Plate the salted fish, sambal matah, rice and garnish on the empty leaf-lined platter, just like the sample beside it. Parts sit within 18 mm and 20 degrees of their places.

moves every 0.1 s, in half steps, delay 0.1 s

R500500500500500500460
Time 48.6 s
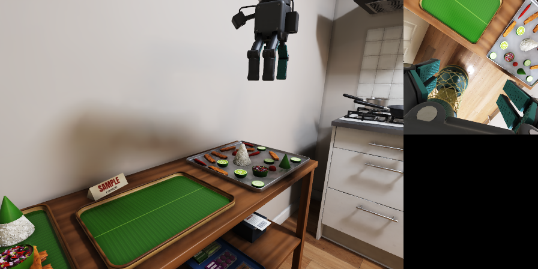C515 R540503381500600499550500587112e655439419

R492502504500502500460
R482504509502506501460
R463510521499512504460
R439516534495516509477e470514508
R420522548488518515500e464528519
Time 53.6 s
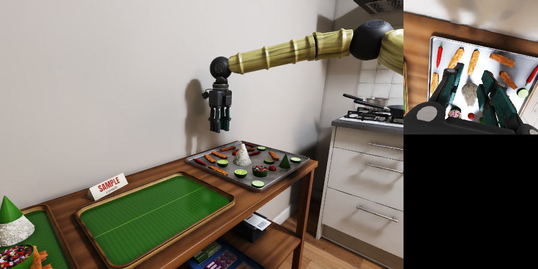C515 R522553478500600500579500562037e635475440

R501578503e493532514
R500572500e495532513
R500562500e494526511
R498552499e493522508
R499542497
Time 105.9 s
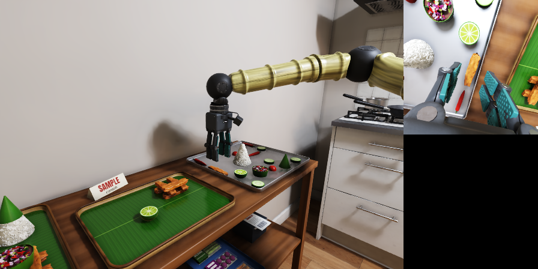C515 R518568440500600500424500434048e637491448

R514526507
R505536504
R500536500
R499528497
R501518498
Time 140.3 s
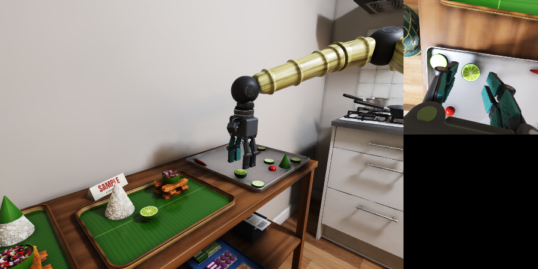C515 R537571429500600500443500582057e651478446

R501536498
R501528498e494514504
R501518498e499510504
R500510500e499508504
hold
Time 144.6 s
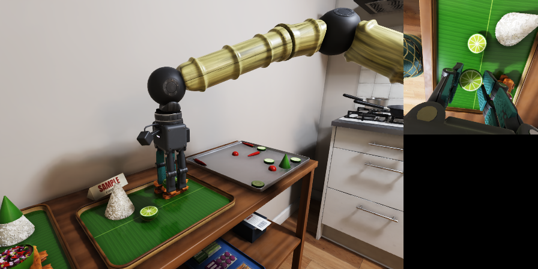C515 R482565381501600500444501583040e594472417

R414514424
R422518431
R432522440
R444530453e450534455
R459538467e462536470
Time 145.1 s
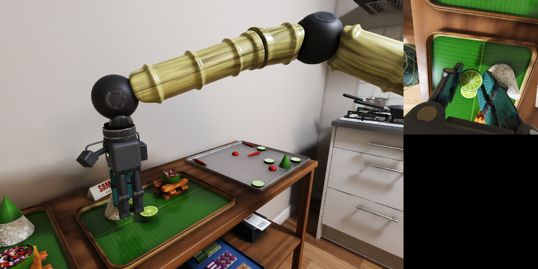C515 R461570362501600500445500583040e573479398

R478540484e477528486
R491536495e490520499
R500528500499500502500e497512503
R500518500e499506502
R500506500e501502503
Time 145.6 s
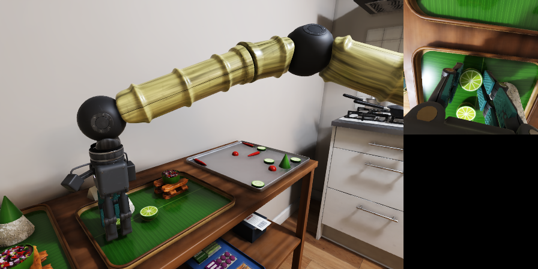C515 R457579358500600500445500583040e566486394

hold
hold
hold
R500500500500500500513
hold
hold
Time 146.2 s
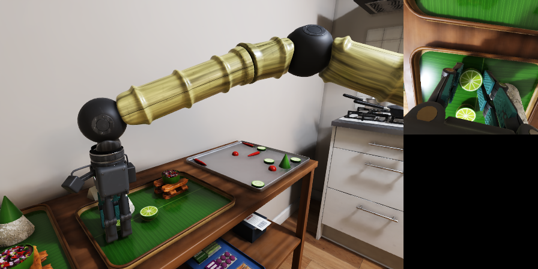C515 R456580358500600500445500583042e566486394

hold
R500498500
R501484498
R504468501
R518446515
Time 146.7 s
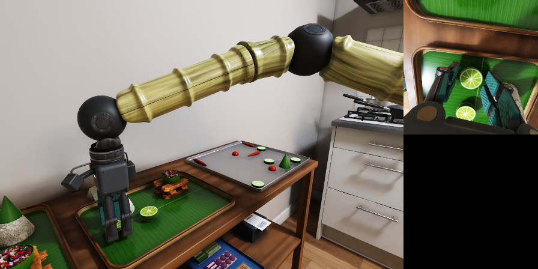C515 R457578358500600500445500583053e566486394

R536432531500502500511e542460532
R556434551500504500500e563454551
R574450566500506500500e576456562
R584464576500510500500e583460567
R587474579499512497500e587466566
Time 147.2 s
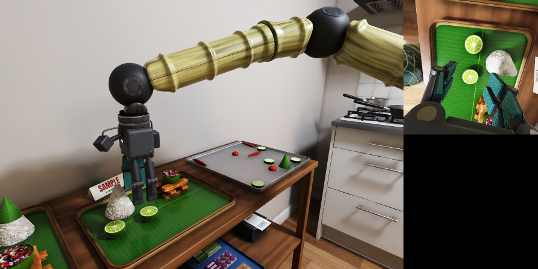C515 R472562373499600500449499586064e584473408

R588480581499514497500e586470562
R588486581501516498500e589478561
R588490581501518498500e590482557
R588492581501518498500e591486555
R589496580500516500500e592490551
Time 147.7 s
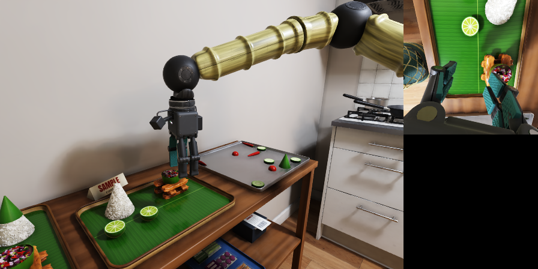C515 R494558392499600500460500592064e604467421

R589496580500516500500e594494547
R588498581499516497500e592500545
R588500581499516497500e593502543
R589502580501516498500e594506539
R589502580501516498500e594510535
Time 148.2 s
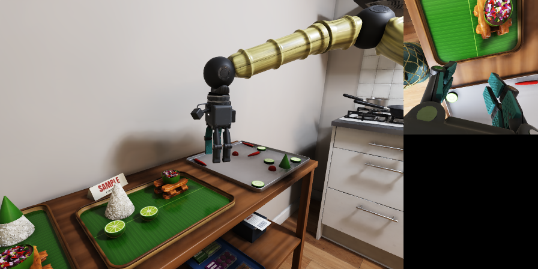C515 R517558414499600500474500597064e629466434

R587500579501516498500e594514533
R586502581501516498500e595518531
R588506581501516498500e595520527
R589506580501518498500e593526524
R587508579501518498500
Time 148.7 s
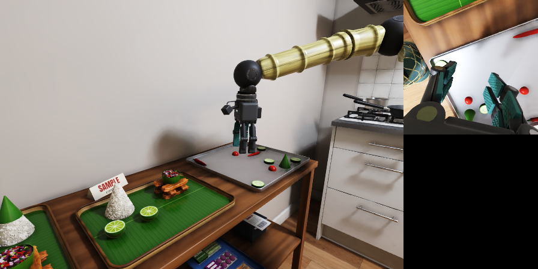C515 R541559435500600500489500599064e656471443

R584510580500516500500
R585514578500514500500e590538516
R582520575501514498500e581544516
R569526564501512498500e566542512
R554530551501510498500e548534508
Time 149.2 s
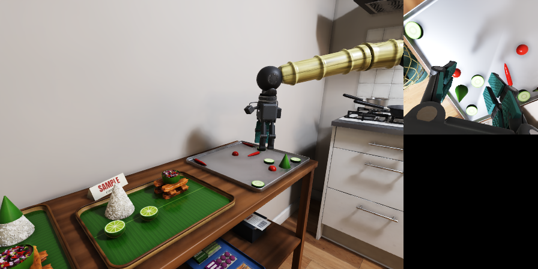C515 R564563456499600499504501600064e680481448

R532528530503506499500e528524505
R514522513503504499500
R503512503
hold
hold
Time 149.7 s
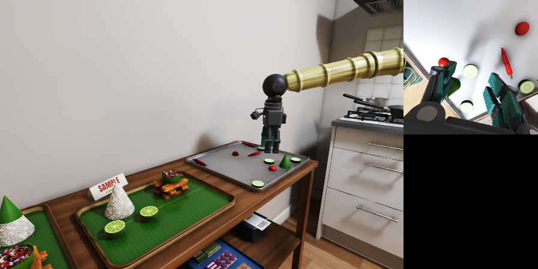C515 R570568462500600500508500600064e688486449

hold
R498512499500500500490
R498526499
R500538500
R500542500
R499538497
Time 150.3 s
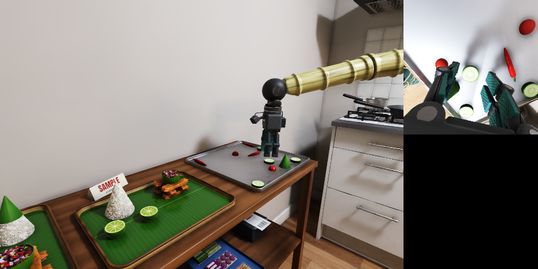C515 R570573462500600500508500600054e687487449

R499530497
R500520500
R500510500
hold
R499500497
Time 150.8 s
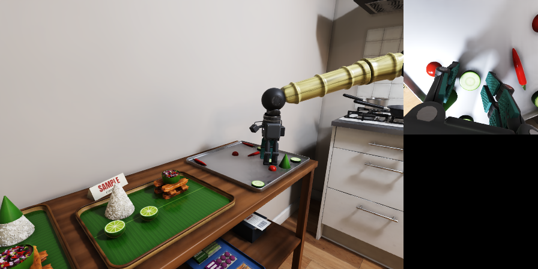C515 R570581462500600500508500600054e685489450

R499500497500500500481e501506503
hold
hold
hold
R500498500
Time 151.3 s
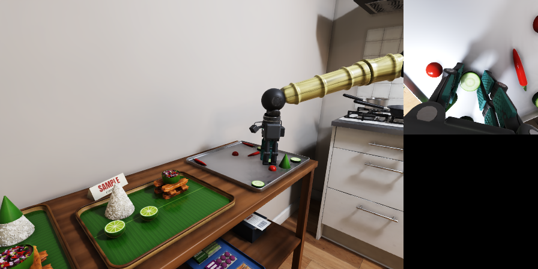C515 R570581462500600500508500600038e685489451

R500490500
R501480498
R501466498
R501456498
R499460497
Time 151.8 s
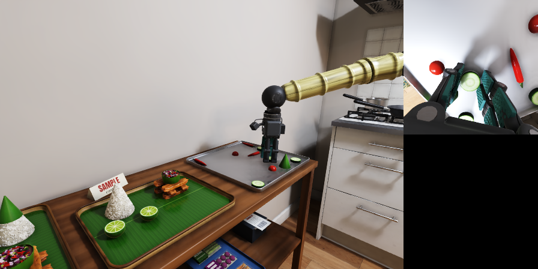C515 R570577462500600500508500600037e686488450

R499472497
R500484500
R500494500
hold
hold
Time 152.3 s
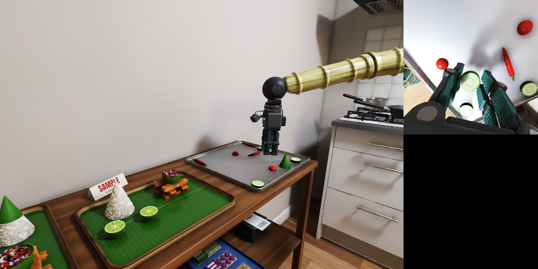C515 R570571462500600500508500600037e687486449

R491492488500502500500e494500500
R483484477500504500500e484492499
R463480455500506500500e464474494
R443480433500508500500e442460490
R430484416500510500500e424456486
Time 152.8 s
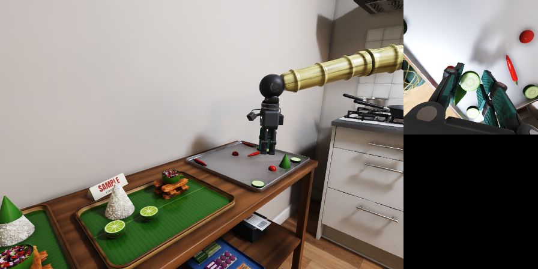C515 R564568455500600500511500599037e683484449

R425490410500512500500e417456484
R424494408500512500500e412458480
R422494407500512500500e409460477
R422496407500512500500e407464474
R422496407499512502500e407466470
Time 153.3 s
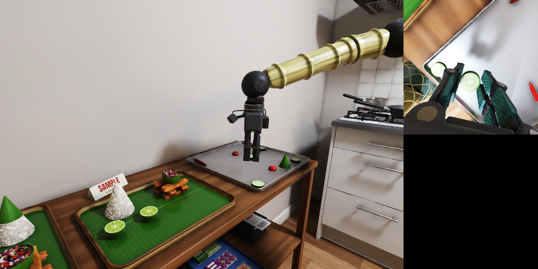C515 R544566432501600501522499598037e660472444

R422498407499512502500e407472468
R422500409499512502500e405476463
R422502409497512501500e404478458
R422502409499512502500e407482457
R422502407499512502500e406486453
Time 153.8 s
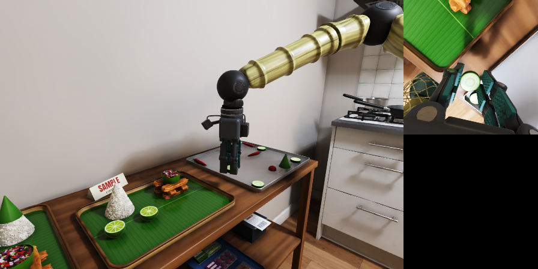C515 R523566407501600500533500594037e634464434

R423506410500512500500e406488448
R425510412500512500500e408494447
R426514415499512502500e414498449
R434518422499510502500e422504452
R441522433499506502500e430510457
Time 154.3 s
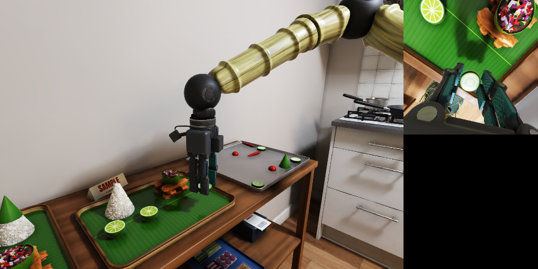C515 R503569383501600500543499590037e609461420

R455530446e442516467
R467536461e455516476
R480538478e470518488
R493536491e482518498
R498526499
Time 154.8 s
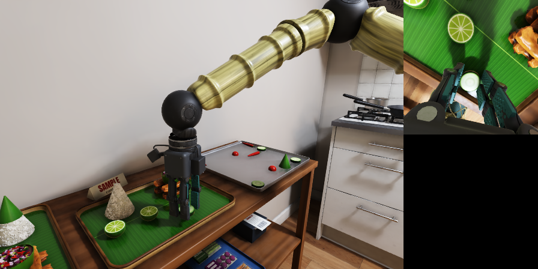C515 R493578372501600500545500589037e594465411

R502516501
R502508501
R500502500
hold
hold
R500498500500502500513
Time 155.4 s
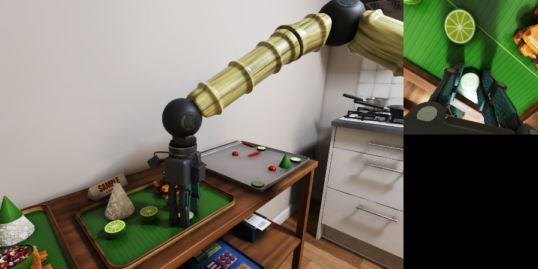C515 R493581372500600500545500589037e593467412

hold
hold
R501500498
R501498498
R500484500
R505468504
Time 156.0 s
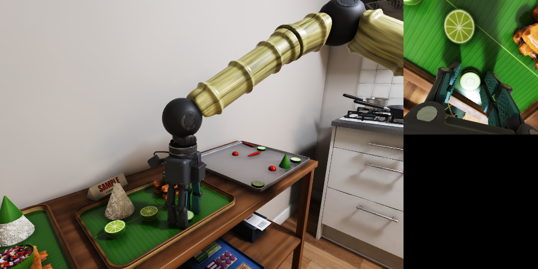C515 R493581372500600500545500589050e593467411

R529454525500498500500e543480521
R556450551500498500503e573476540
R576458575500496500500e592480553
R587474583500492500500e600488560
R589486586500490500500e604498561
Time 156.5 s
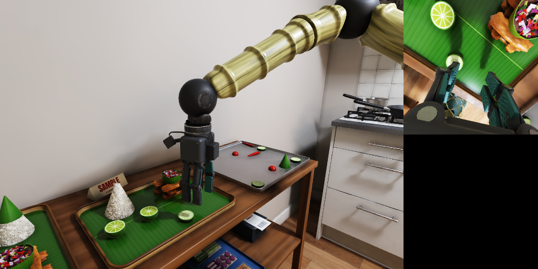C515 R503570382500600500544500590053e607461418

R591490587501490498500e605504558
R592496589501490498500e604512553
R592498587501490498500e607516550
R592500587501490498500e609520546
R592500589501490498500e608524542
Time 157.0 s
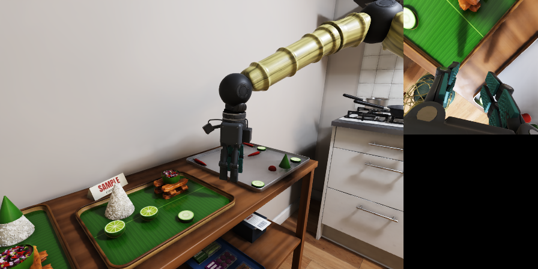C515 R528568406499600500535500594053e636463434

R592500589501490498500e610530538
R592500587501488498500e611534534
R591500587501488498500e610538530
R589500586501490498500e606542524
R579500576501490498500e593542518
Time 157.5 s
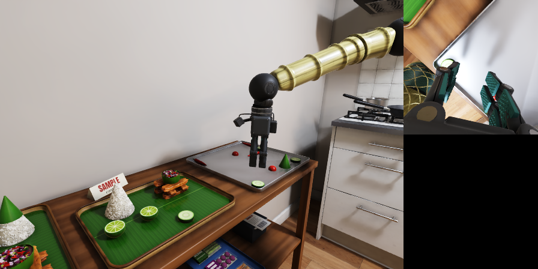C515 R552568429499600500525500597053e666472444

R564500565501492498500e576538512
R544500545501494498500
R527498526503496499500
R513498511
R503498503
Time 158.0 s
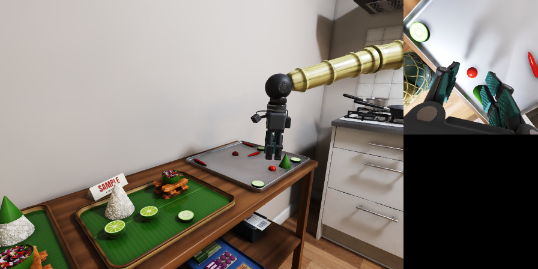C515 R568568444500600500519501598053e685481447

hold
hold
R498512499500500500485
R498526499500498500500
R498540499
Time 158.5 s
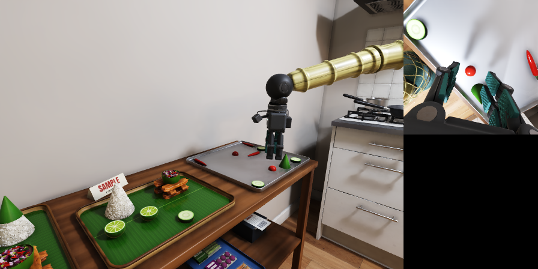C515 R568569445500600500519500598052e685481447

R498546499e487516508
R498542499
R500532500
R501520498
R501512498
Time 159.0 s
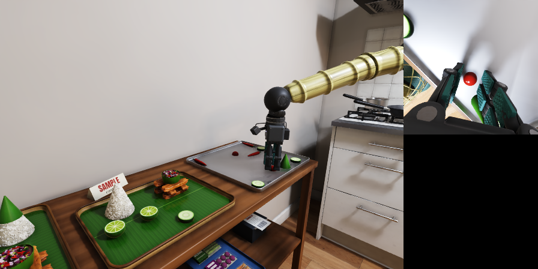C515 R568580445500600500518500598038e682483449

hold
hold
R500498500500500500486
hold
hold
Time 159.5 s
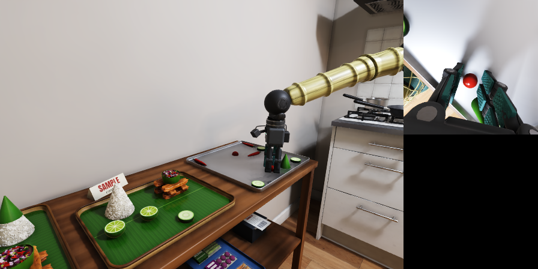C515 R568581445500600500518500598038e682484449

R499500497
R499498497
R499492497
R500482500
R500466500
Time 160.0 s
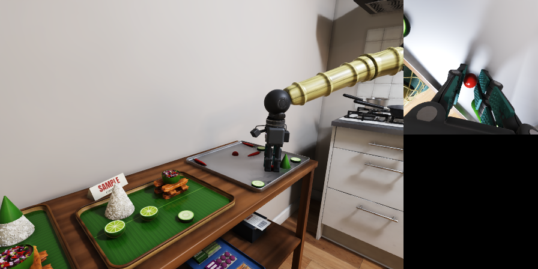C515 R568581445500600500518500598026e682484449

R501456498e510492495
R501460498e510494497
R501472498e505496498
R498486499
hold
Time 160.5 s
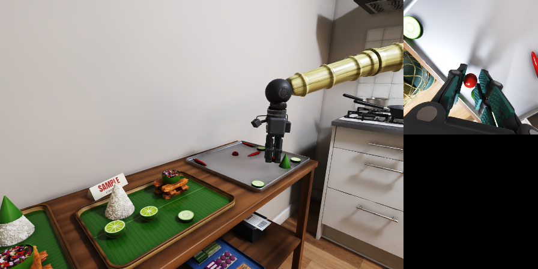C515 R568572445500600500518500598026e684482448

hold
R501498498
R499496497
R494488492
R484478484500502500500
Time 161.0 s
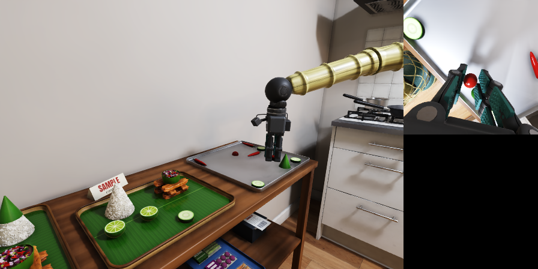C515 R568571445500600500518500598026e684481447

R463472462
R440472441500502500500e431460486
R423478424501504498500e411454482
R416484418500504500500e402454477
R415490415500504500500e399458473
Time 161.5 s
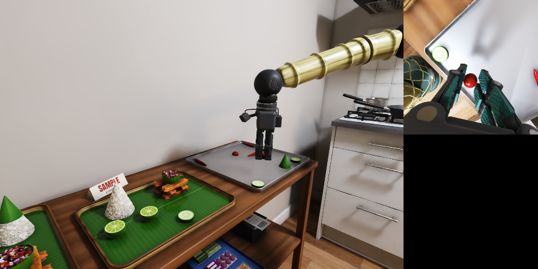C515 R554565431501600500520500598026e671473444

R415492415499504502500e398466471
R413496417499504502500e399470467
R413498415499504502500e398474464
R413498415499504502500e399480461
R414500417499504502500e400484459
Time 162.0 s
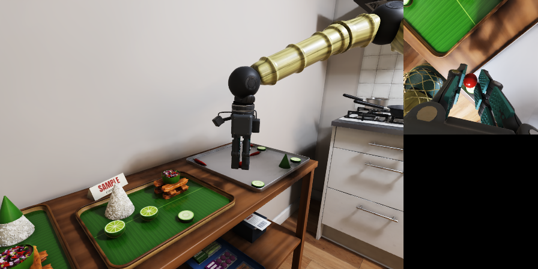C515 R530563408501600500524500597026e643463436

R414504417499504502500e399490454
R414506417499504502500e401492451
R414508417499504502500e403500449
R418512420499504502500e407504451
R427518430e416510454
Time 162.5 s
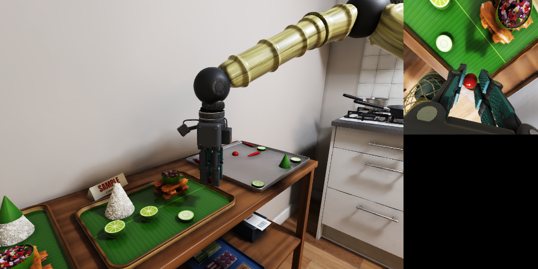C515 R508565386501600500527500596026e615460423

R436524440499502502500e427514460
R449530453499502502500e440518466
R461536465e451520477
R479540482e468520489
R494538494e482516498
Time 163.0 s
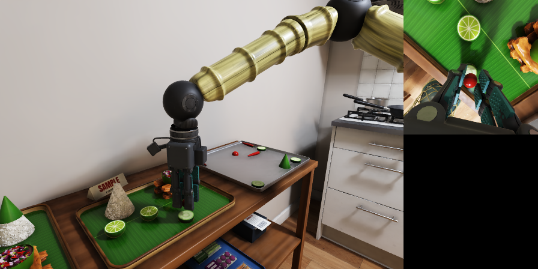C515 R493573372501600500529500596026e596464413

R500528500e493512502
R500516500e495508502
hold
R500500500
hold
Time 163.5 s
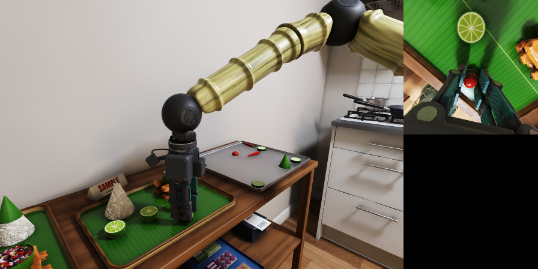C515 R493579372500600500529500596026e593467412

hold
R500500500500500500512
hold
hold
hold
